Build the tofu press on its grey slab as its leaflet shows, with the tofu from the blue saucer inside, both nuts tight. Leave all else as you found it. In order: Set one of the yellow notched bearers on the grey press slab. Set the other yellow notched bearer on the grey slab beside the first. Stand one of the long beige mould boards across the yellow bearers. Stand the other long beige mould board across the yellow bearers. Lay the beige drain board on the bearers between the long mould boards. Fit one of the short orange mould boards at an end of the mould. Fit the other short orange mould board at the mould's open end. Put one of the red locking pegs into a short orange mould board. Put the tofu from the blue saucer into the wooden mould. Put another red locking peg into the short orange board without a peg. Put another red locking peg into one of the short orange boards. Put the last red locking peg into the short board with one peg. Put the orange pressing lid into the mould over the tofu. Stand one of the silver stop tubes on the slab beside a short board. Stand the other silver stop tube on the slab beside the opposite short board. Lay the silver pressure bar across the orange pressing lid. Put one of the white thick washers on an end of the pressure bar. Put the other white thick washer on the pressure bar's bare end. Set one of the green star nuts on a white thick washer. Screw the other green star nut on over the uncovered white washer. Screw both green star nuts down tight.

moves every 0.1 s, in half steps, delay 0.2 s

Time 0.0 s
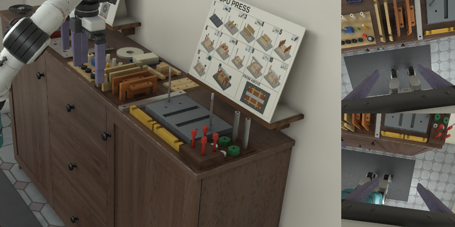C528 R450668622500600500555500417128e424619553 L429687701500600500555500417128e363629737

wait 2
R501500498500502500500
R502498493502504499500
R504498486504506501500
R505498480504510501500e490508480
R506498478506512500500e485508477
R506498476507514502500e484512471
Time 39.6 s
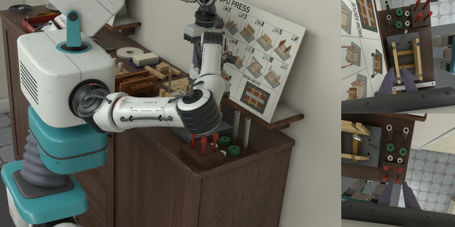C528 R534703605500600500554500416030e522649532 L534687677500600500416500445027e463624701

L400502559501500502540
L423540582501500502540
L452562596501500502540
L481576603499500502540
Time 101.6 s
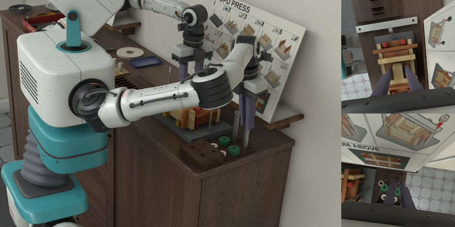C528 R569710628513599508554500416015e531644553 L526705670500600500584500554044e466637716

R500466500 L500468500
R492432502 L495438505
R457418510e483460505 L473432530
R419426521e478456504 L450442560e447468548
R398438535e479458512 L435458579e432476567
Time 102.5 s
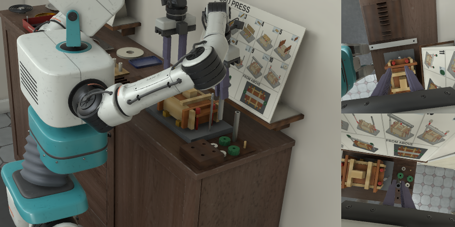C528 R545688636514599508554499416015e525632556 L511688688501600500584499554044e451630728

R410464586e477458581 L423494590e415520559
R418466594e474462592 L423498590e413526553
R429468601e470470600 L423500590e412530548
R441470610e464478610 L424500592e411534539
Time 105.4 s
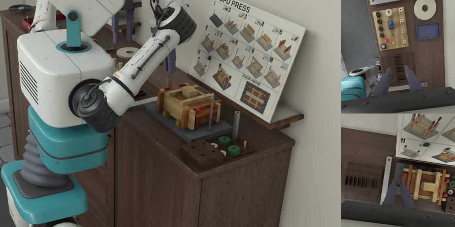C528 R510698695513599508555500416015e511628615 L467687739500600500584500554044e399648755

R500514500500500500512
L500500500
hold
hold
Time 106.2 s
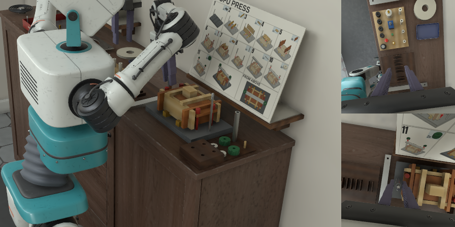C528 R510706695513599508554500416027e513631616 L467688739500600500584500554044e399648755

R505404495 L547558437500576500500
R528424467499500502500 L556570426500584500500e562494497
R557460436497500505506 L559572421498584499500
R575492419496500507500e541498430 L561572421498584499500
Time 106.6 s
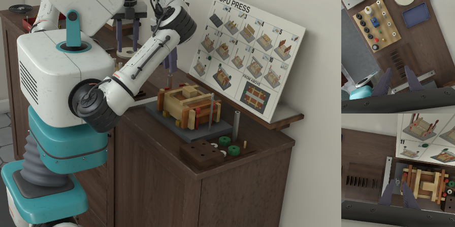C528 R511691694513599508555500416027e510627614 L473695731500600501599500517044e406648755

R578508416495500505500 L559572421499584498500
R576514416495500505500 L556572424499586498500
R576518414495500505500 L551566430499582498500e581516479
R576522414 L538546450498564499500e557510482
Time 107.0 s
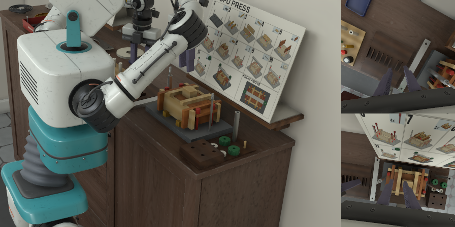C528 R525687679509599506555500416033e518626600 L486711714500600500589501455038e423649754

R574522417497500503500 L522524473498544499500e532508489
R574522417495500505500 L510508491499522498500e512506497
R574524417495500505500 L504502499
R573526419495500505500
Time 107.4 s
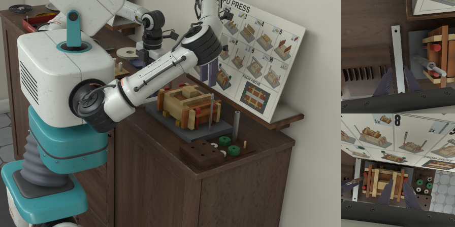C528 R542691661505600504555501416033e526630584 L494722703499600500557500418038e436651750

R568524425495502504500e511520457
R551518444497502503500e506512471
R533510464499500502500
R515506481
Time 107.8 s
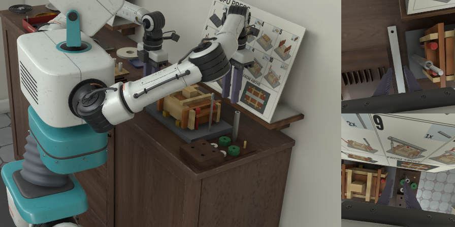C528 R558697643501600501554500416033e530636573 L495722702500600500555500416038e436652750

hold
R500500500498500499500
hold
hold
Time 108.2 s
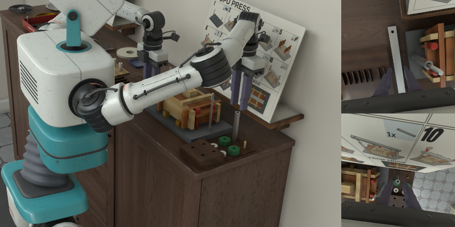C528 R562698638499600501555501416033e531638570 L495722702500600500555500416038e436652750

R500514500
R498528501
R498538501
R500542500
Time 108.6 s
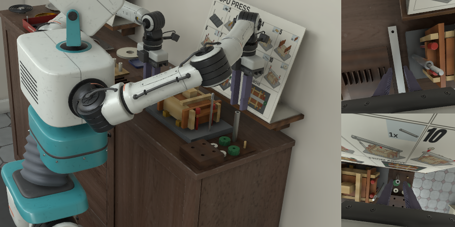C528 R562699638500600500555500416033e531638570 L494722703500600500555500416038e436652750

R500540500
R500532500
R500518500
hold
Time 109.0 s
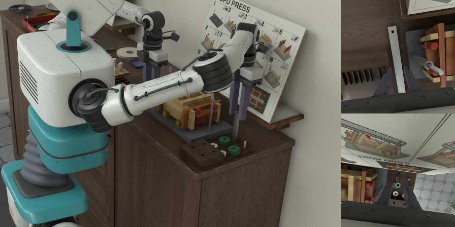C528 R562708638500600500555500416033e533641569 L495722703500600500555500416038e436652750

hold
R500498500500500500467
hold
R501500502
hold
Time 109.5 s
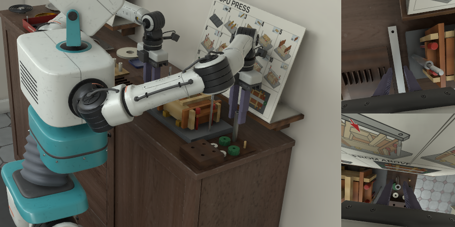C528 R562710638500600500554500416033e533642569 L495722703500600500555500416038e436652750

hold
hold
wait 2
R500466500
R500428500e486468508
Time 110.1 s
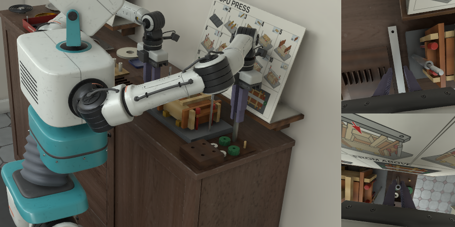C528 R562710638500600500554500416015e533642569 L495722703500600500555500416038e436652750

R494402502e479456514
R487392504
R476390509
R459396516
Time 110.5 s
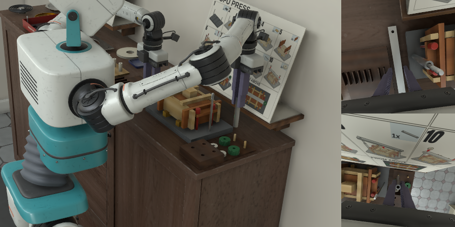C528 R561694639500600500555500416015e531637571 L494722703500600500555500416038e436652750

R438414524
R427436529
R436466524e479472512
R455486517
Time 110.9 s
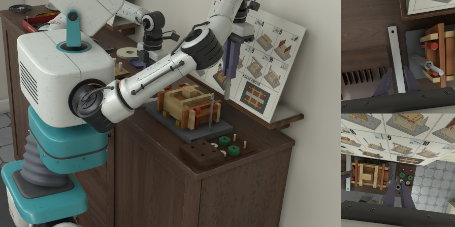C528 R551673643500600500555500416015e525628575 L495722703500600500555500416038e436652750

R477498508
hold
R500500500
hold
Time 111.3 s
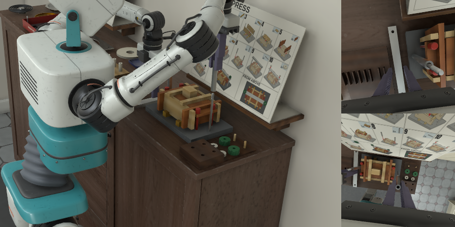C528 R542670646500600500554500416015e522624577 L495722703500600500555500416038e436652750

R500500500 L500502500
R500506500 L500512500
R500510500 L500524500
R502510499 L500532500
R502510499 L499530498500500500462
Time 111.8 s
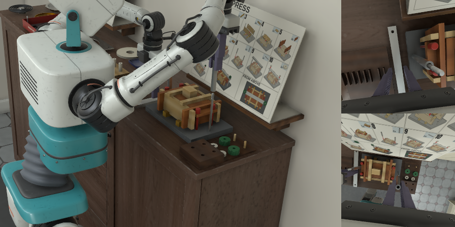C528 R542671646500600500555500416015e522624576 L495723702500600500555500416038e436652750

R500510500 L500518500500500500500
R500512500 L500506500
R500526500
R500542500
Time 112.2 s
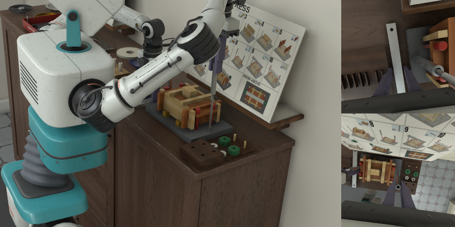C528 R543673645500600500555500416015e523625576 L495729702500600500555500416038e437655751

R500566500
R500588500e518526484
R499598498e519528486
R500594500e518530489
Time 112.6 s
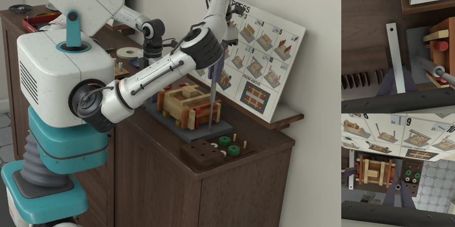C528 R543682646500600500555500416015e525628574 L495729703500600500555500416027e437655751

R500576500e515526494
R500554500
R500530500
R500514500500500500512
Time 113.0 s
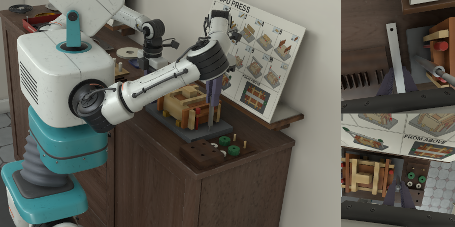C528 R543702645500600500555500416015e529634572 L495729703500600500555500416027e437655751

hold
hold
hold
hold
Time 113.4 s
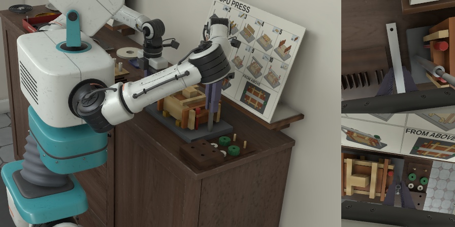C528 R543706646500600500554500416015e530636572 L495729703500600500555500416027e437655751

hold
R500480500 L500472500
R500456500 L501440496500494500500
R500422500 L502416479500458500500e505452482
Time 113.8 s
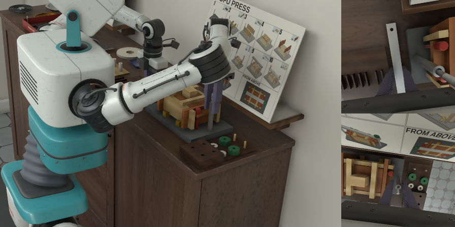C528 R543706645500600499554500416027e530636572 L495728703500600500555500416027e437655751

R502406493 L505408457500420500500e516436468
R508434460 L512412440502404499500e527434457
R517482427500500500510 L520420432500400500500e534436449
R523530411 L532426429500400500500e537436438
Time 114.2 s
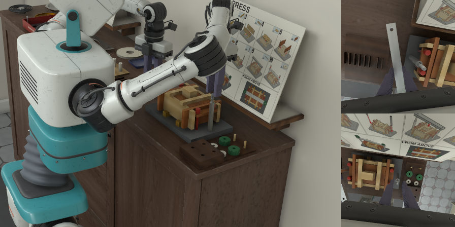C528 R543689644500600500555500416027e527631572 L496710696500600500583500445027e438646747

R521560413 L547428429500400500500e540438429
R518580424 L562432431499402498500e545446417
R515590436 L577436433499412498500e551456407
R511596451 L593448439499440498500e559476400
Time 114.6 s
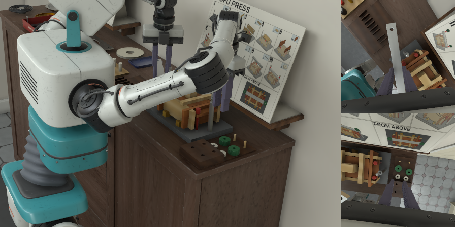C528 R548697626500600500554500416037e527635556 L504694681499600500598501518027e447632733

R509594466 L600462449501468498500
R505574482 L579492470501486498500
R500548492e502512493 L551516488
R498520499 L523516500
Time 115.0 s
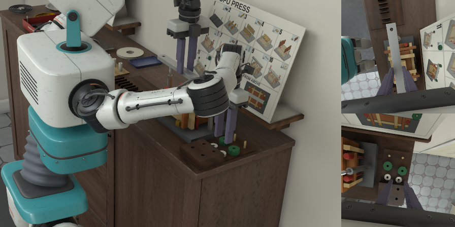C528 R550718616500600500554500416037e528645545 L523684669499600500584501554027e460626712

R498504501
hold
L500498500
R501502502
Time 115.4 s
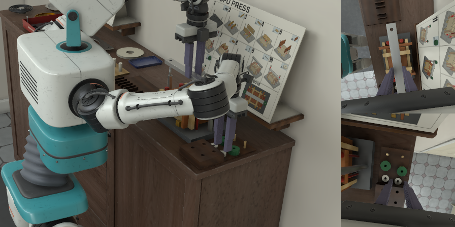C528 R550722616500600500554500416037e529647544 L528687668500600500584500555027e465629707

R501512502 L500504500
R500524500 L498508501498500501500
R499530498 L499510502
R500528500500500500463 L501508502
R500518500 L500508500
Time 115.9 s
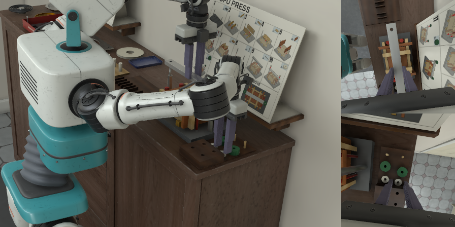C528 R550725616500600500555500416037e529648545 L528688668500600500584500555027e465629708

L499510498
L498516501
L498522501
R500500500 L500526500
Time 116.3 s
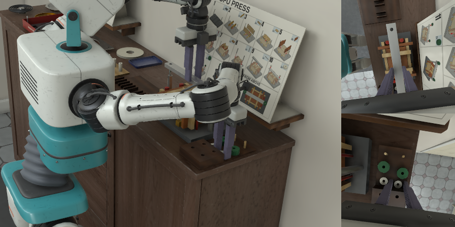C528 R550729616500600500554500416025e530649545 L528691668500600500584500555027e465630709

L500524500
L500518500
L500512500500500500513
hold
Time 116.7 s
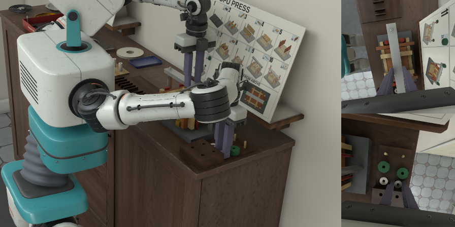C528 R550729616500600500555500416024e530649545 L528696668500600499584500555027e466632710

hold
hold
hold
hold
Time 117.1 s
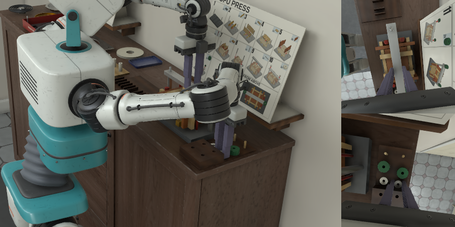C528 R550729616500600500555500416024e530649545 L528697668500600500584500555028e466632711

hold
hold
R500466500 L500482500
R499430504 L495464505
R494402522e491458519 L471458531
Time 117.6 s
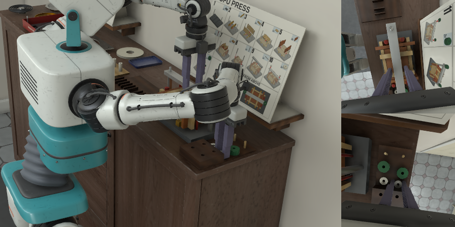C528 R550728616500600499555500416024e530649545 L528697668500600499584501555040e466633711

R488390547e493444543 L447460563
R484386569e497442563 L433470585
R481392580e497446578 L426482591
R479404587e494450589 L423492590
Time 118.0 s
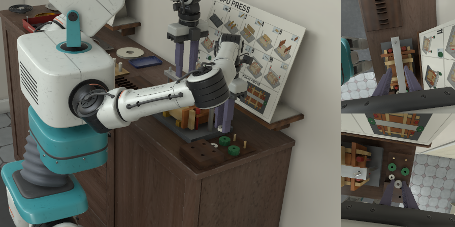C528 R548706623500600500555500416024e528641549 L520689677500600500584500555040e459629717

R478420591e492456590 L422494591e416502571
R481464574 L420496593e413508566
R488504545 L422498592e411518562
R497516519 L424500592e412526556
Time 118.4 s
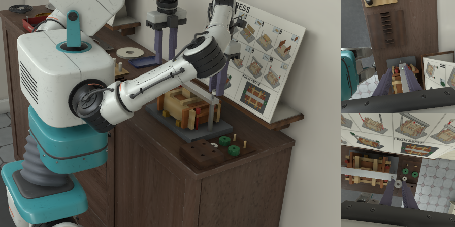C528 R543687642500600499555499416024e526630567 L503687697501600499584500555040e441628734

L424500592e412530550
L422502591e412536543
L422504592e415540536
R500500500 L424504592e417544530
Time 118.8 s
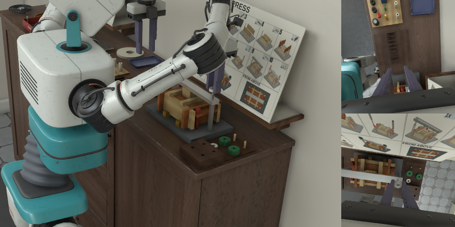C528 R542689645500600500555500416024e527630573 L486686717501600499584500555040e421633747

L428504585e425544521
L446502565
L464502543
L483500521
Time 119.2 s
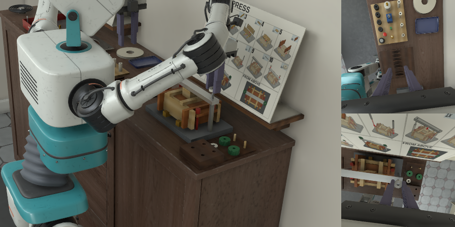C528 R542689646500600500555500416024e527630573 L470687735501600499584500555040e402643753

hold
hold
hold
R500506500
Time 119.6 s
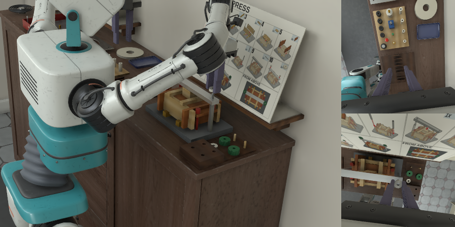C528 R542689645500600500555500416024e527630573 L467687739500600499584500555040e398646754

R502510499
R502512499
R500512500
R500510500
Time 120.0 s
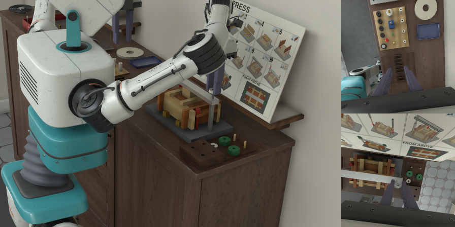C528 R543690645500600500555500416024e527630573 L467687739500600499584500555040e398646754

R500510500
R500516500
R500520500
R500516500
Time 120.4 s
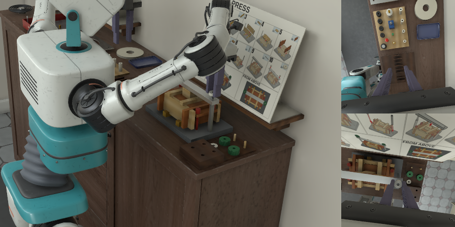C528 R543693645500600500554500416024e527631572 L467687739500600499584500555040e398646754

R500510500502500499512
hold
R500502500500500500500
hold
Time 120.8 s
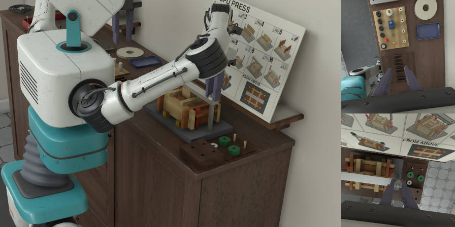C528 R543696645500600500554500416024e528632572 L467687739500600499584500555040e398646754

hold
hold
R500498500
R500482500
R501464496500498500500
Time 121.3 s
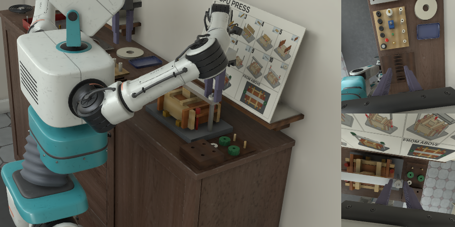C528 R543696645500600500554500416036e528633572 L467687739500600499584500555040e398646754

R502450470500488500500
R507454444500478500500e489490453
R508502431500474500500
R508560433498476501500 L500500500
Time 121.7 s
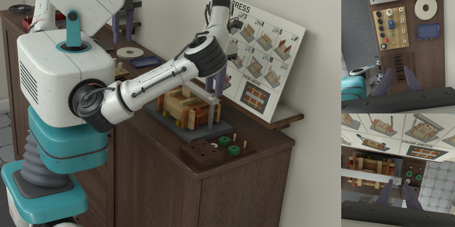C528 R543689643500600500558500418036e527631570 L467688739500600499584501555040e398646754

R507596450498482501500
R504606470498488501500e513542463
R501606483500492500500e513538480
R501600489500494500500e513538488
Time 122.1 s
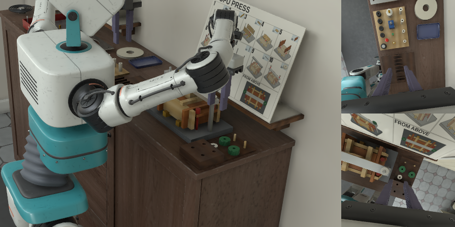C528 R545698630500600500571500429036e528637557 L467687739500600499584500555040e398646754

R500576494e511528495
R499548498
R500522500
R500508500
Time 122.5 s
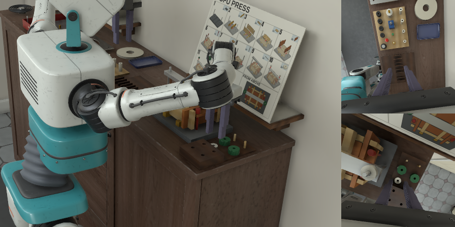C528 R545719627500600500574500433036e531645554 L467687739500600499584501555040e398646754

hold
hold
R501512502
R501524502
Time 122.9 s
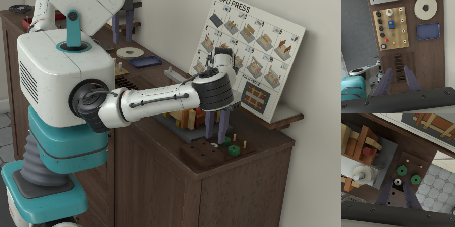C528 R545722627500600500574500433036e532646554 L467687739500600499584500555040e398646754

R500532500
R498528501
R500516500
R500506500
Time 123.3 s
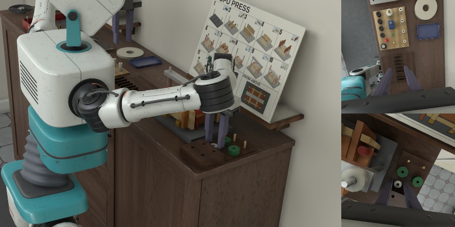C528 R545727627500600500574500433036e532648554 L467687739500600499584500555040e398646754

hold
R500500500500500500464
hold
R500500500
hold
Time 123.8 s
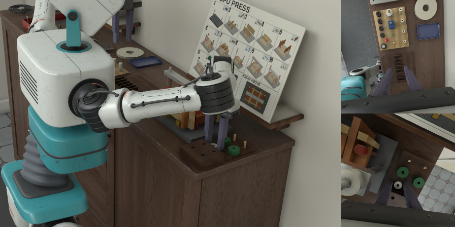C528 R545729627500600500574500433036e533648554 L467687739500600499584500555040e398646754

hold
hold
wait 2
R500468500
R497432503
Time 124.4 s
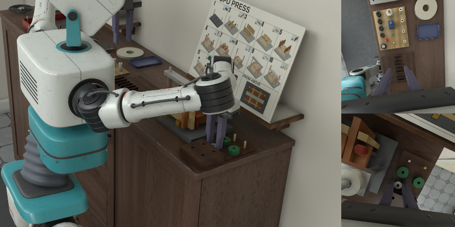C528 R545729627500600500574500433025e533648554 L467687739500600499584500555040e398646754

R480406516500504500500e484456511
R458402535498508501500e483444530
R439412557498508501500e487446551
R429430574500510500500e488450570
